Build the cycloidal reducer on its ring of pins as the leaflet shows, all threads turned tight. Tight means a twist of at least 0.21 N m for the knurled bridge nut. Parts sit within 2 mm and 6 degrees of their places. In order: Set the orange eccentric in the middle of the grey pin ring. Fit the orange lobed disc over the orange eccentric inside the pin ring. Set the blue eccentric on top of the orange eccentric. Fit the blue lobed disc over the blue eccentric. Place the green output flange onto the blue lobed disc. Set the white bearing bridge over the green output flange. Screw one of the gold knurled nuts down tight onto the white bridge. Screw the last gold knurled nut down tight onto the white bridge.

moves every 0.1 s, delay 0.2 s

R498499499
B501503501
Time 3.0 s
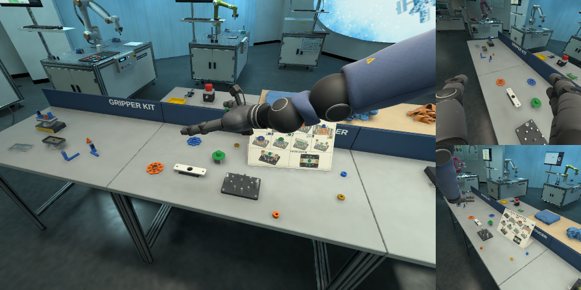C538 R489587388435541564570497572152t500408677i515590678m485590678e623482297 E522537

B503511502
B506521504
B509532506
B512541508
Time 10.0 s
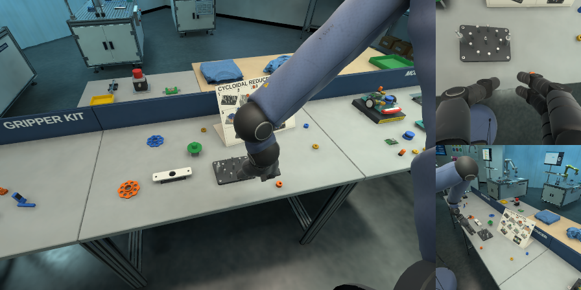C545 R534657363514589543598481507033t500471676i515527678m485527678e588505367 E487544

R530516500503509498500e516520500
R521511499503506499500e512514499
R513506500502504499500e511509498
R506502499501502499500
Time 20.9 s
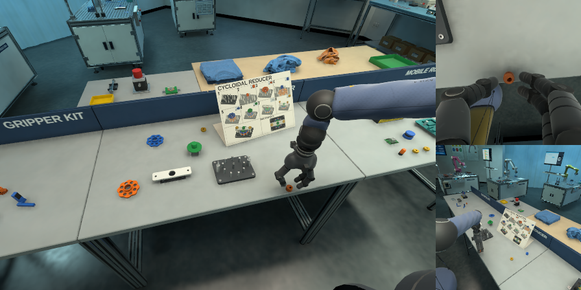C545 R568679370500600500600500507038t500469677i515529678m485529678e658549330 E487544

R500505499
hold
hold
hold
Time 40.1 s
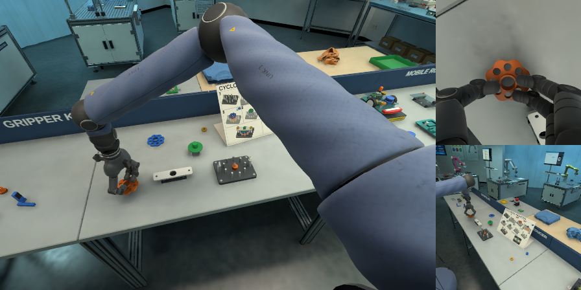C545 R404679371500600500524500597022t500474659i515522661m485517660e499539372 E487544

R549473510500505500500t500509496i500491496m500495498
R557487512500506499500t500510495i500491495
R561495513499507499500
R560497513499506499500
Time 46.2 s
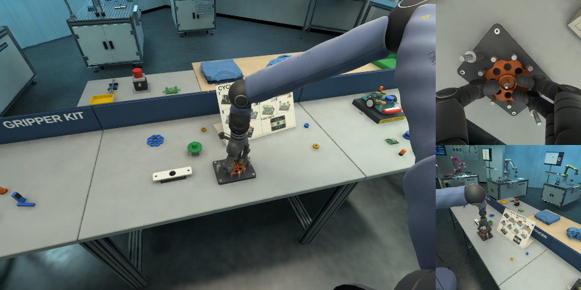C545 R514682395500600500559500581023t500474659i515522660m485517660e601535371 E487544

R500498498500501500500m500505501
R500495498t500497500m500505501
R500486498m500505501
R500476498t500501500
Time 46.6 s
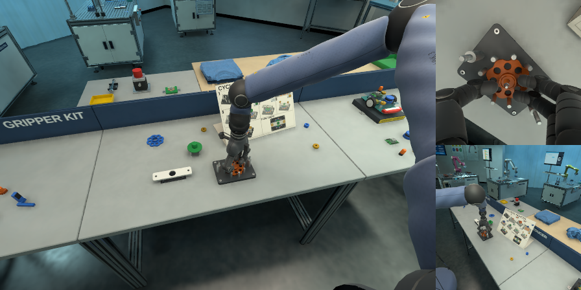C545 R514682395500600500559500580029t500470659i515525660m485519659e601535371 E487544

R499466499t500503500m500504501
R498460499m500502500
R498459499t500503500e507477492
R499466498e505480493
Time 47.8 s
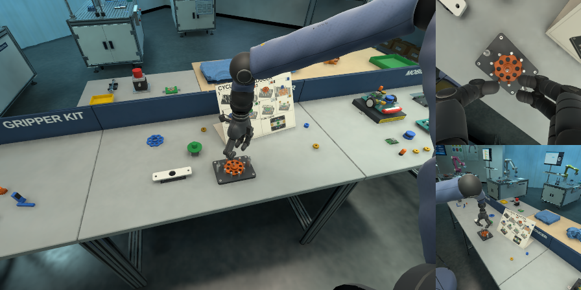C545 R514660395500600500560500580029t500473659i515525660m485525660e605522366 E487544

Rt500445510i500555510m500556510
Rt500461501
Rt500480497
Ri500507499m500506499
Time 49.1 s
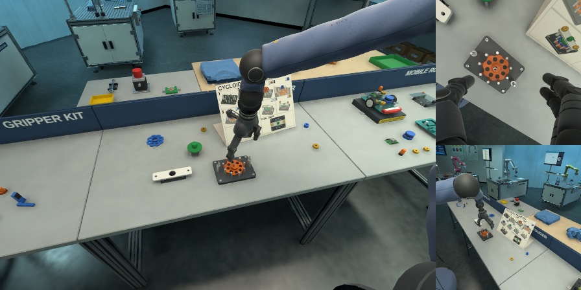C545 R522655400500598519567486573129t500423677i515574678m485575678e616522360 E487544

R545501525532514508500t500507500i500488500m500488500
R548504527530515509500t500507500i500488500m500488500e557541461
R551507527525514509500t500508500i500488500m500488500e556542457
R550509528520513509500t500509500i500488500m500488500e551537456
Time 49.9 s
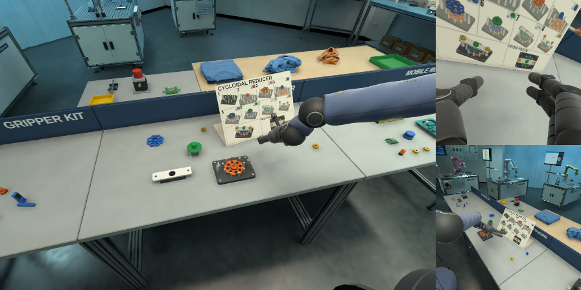C545 R560659424505563577592468521083t500441677i515546678m485546678e654547334 E487544

R550516531504513509500t500512500i500488500m500488500e511512485
R550516531504512509500t500512500i500495500m500495500e509510491
R550517531505512509500t500512500i500495500m500495500e506511494
R549516530505512508500t500512500e502510498
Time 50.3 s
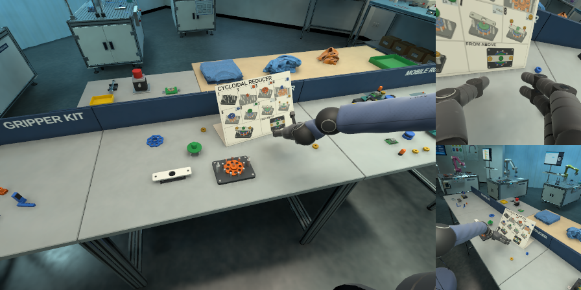C545 R581666438513559579598479501057t500453677i515532678m485532678e660553327 E487544

R546515528505512508500t500501500m500498500e499511500
R540513525505510507500t500504499i500495499m500495499
R534510521504509506500t500505500i500499500m500499500e500515500
R527508516503507504500t500507499i500497499m500497499e500515500
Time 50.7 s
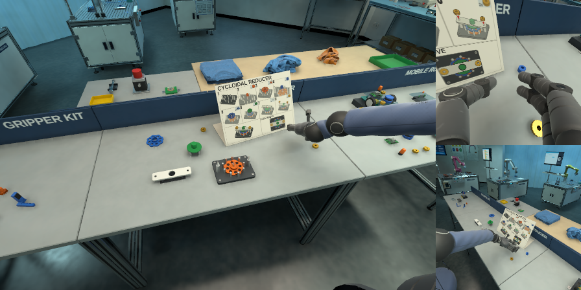C545 R602673451520556580598491482039t500466677i515528678m485528678e662557325 E487544

R519505510502505503500t500501500i500502500m500502500
R511502506502503502500t500501500
R504500503
hold
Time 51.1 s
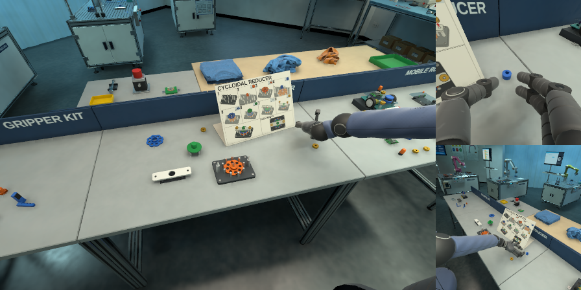C545 R614678458524555580596499472032t500470676i515525677m485525677e662562324 E487544

hold
R499498500498503506500
R500496503496508513500
R501494505494513520500
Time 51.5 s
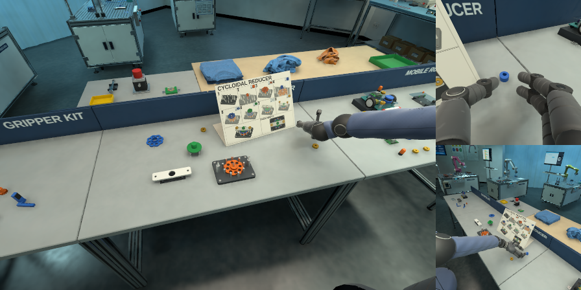C545 R615678459525554581596500471034t500471676i515527678m485527678e662562325 E487544

R500494506492517524500
R500494508490521526500
R500494509489524528500e485496519
R501494509488526526500e483498522
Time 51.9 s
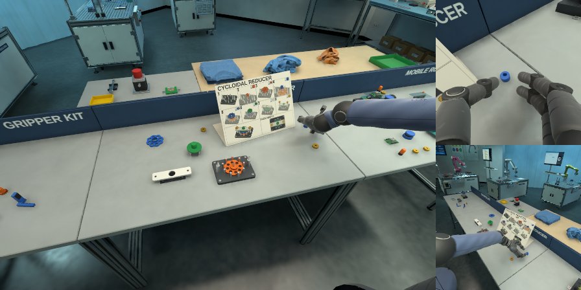C545 R616678461522566572586522454034t500471676i515527678m485527678e661562325 E487544

R501493509488528524500e479500525
R500494508487529523500e475501528
R500493509486530521500e472500531
R501494510486532519500
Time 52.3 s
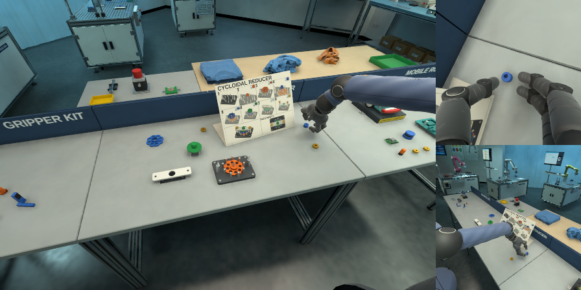C545 R616677465516583553550539423034t500471676i515527678m485527678e655561333 E487544

R500494510485533517500
R500495509484533514500
R500497509484532512500
R500502508486529509500e441505545
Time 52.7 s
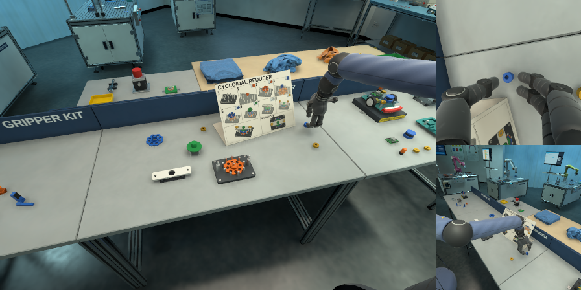C545 R617674468508596528498529404034t500471676i515527678m485527678e644560345 E487544

R501507506487526506500e434503544
R500509505490519503500e436507536
R499515502495511501500
R500517499498504499500
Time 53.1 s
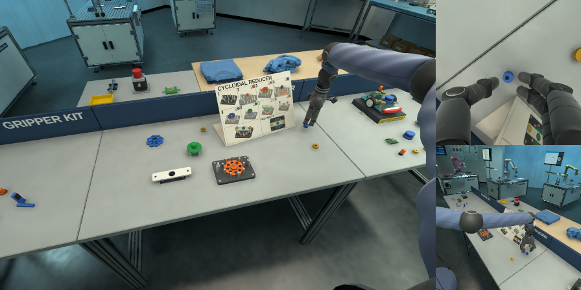C545 R617677471501600505455505411034t500471676i515527678m485527678e623562361 E487544

R501514497
R499506498
R499501498
hold
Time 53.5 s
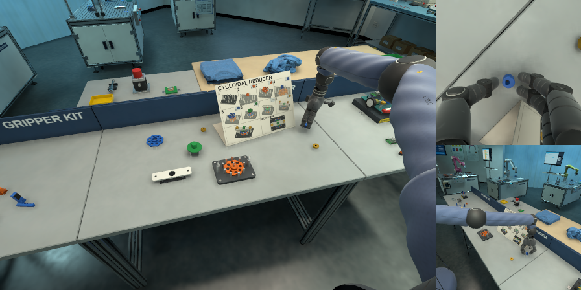C545 R617684472500600499446500416034t500471676i515527678m485527678e612566366 E487544

hold
hold
hold
hold
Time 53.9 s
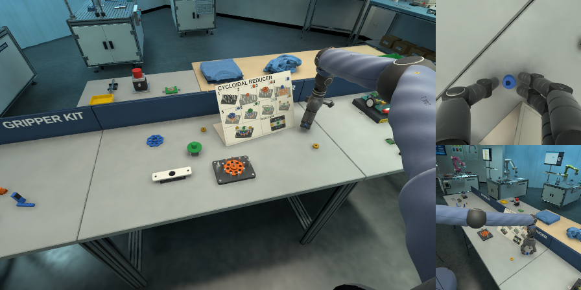C545 R617684472501600500446500416034t500471676i515527678m485527678e612567367 E487544

R500498496
hold
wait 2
R499499498t500505500i500496500m500496500
R500499499
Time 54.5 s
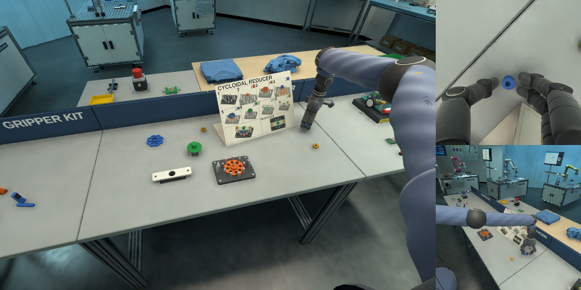C545 R617684472501600500446500416034t500471676i515527678m485527678e612567366 E487544

Ri500496500
R499498498t500505500i500496500m500496500
Ri500496500m500496500
Rt500505500i500496500
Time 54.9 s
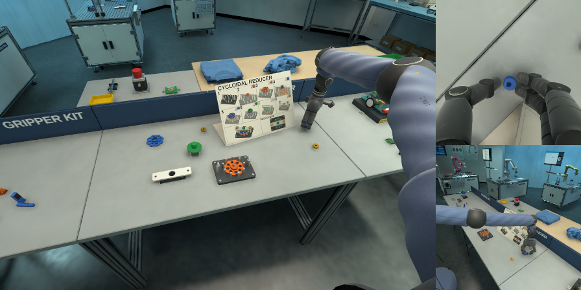C545 R618685473501600500446500416026t500476676i515524678m485524678e611567367 E487544

Rt500505500i500496500m500496500
Rt500499500i500496500m500501500
Rt500499500i500496500
Ri500496500
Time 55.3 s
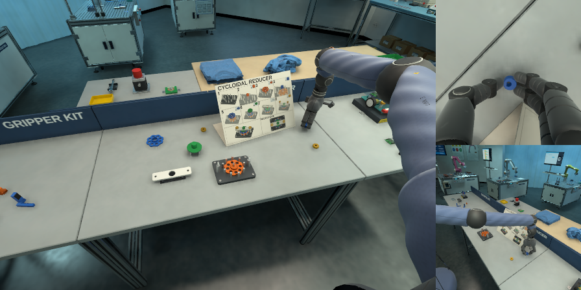C545 R618685473501600500446500416017t500480677i515519678m485521678e611567367 E487544

Rt500502500i500501500
R499497497t500505498i500499499m500497499
R499488497t500506498i500498499
R499477497t500504499
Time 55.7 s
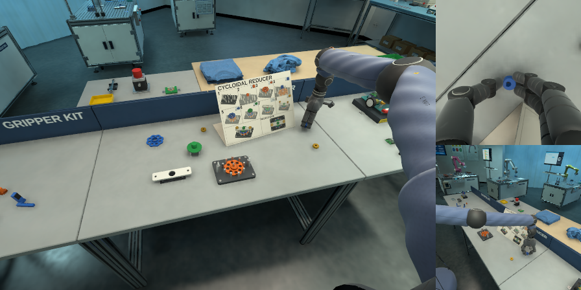C545 R618685473501600500446500416018t500479677i515517678m485522678e611567367 E487544

R498465497t500504499i500496499m500496499
R496458495500501501500t500505498i500495498m500495499e500479499
R484456487500504501500e511470494
R471461478500506500500t500506498i500494498m500495499e519468489
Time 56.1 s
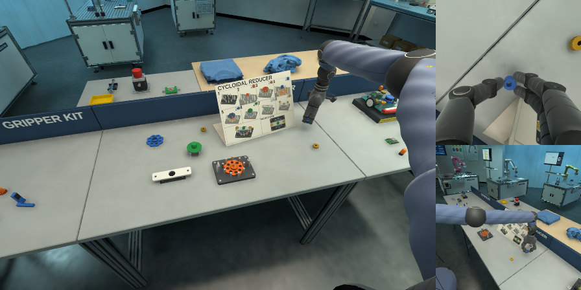C545 R617674472501600500446500416016t500481676i515517678m485521677e614562365 E487544

R460474468500509500500t500507498m500494499e521478486
R453486464499510500500i500494498m500494498e515482489
R449496461499511501500t500509497i500493498m500493498e511490492
R448496463499511501500e507490494
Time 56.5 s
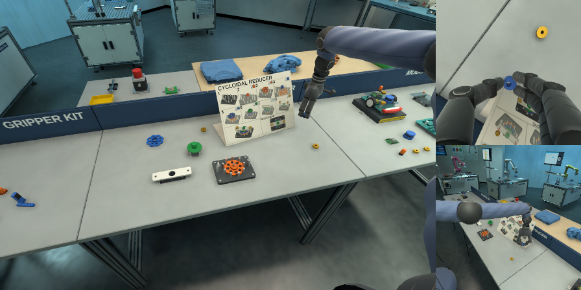C545 R604661463501600501437501422015t500481676i515517677m485521678e626547359 E487544

R448499461499511501500e504491496
R447497461499511501500e501496499
R447497460499512501500e499501501
R448498461499512501500e498504502
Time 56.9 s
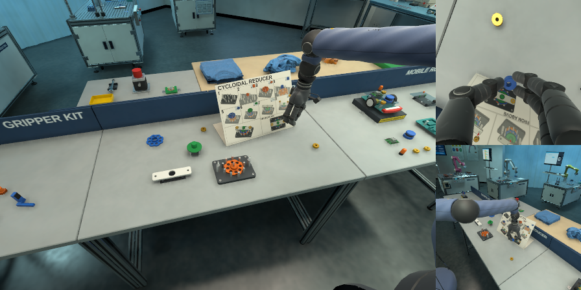C545 R583660447501600501426501433015t500481676i515516678m485520678e631542354 E487544

R448498462499511501500e496500503
R448498462499511501500e490491506
R448498462499511501500e487492508
R447497461499511501500e485498510
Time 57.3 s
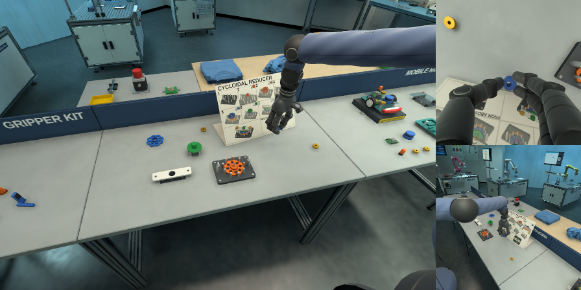C545 R562660431501600501416501446015t500481676i515516678m485520678e631541354 E487544

R448498461499511501500e484502511
R448498461499511501500
R449499462499511501500
R450501462499511501500e474498515
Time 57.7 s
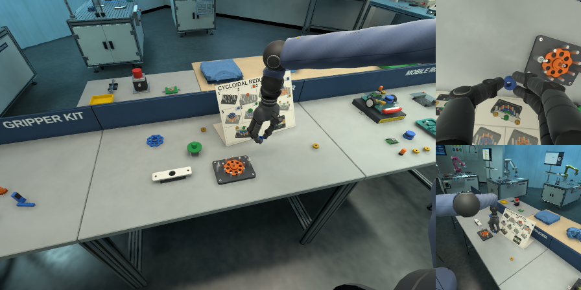C545 R540659415501600501408501461015t500481676i515516678m485520678e626538358 E487544

R453506465499509501500e471490515
R460511471499506500500e472497515
R471517478499504500500e480509512
R482520486e489515508
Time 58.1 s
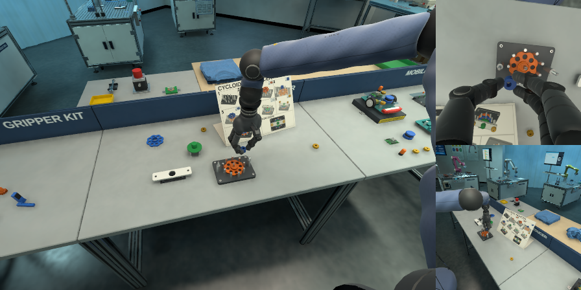C545 R520661401501600500403501474015t500481676i515516678m485520678e615536364 E487544

R490517491e493512505
R493510494
R496504496
hold
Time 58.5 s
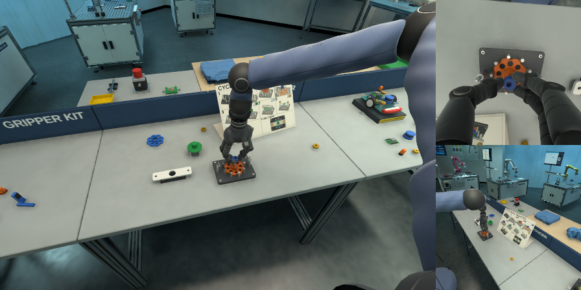C545 R514669395501600499403500477015t500481676i515516678m485520678e608539368 E487544

hold
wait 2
R499499500
R499499501
hold
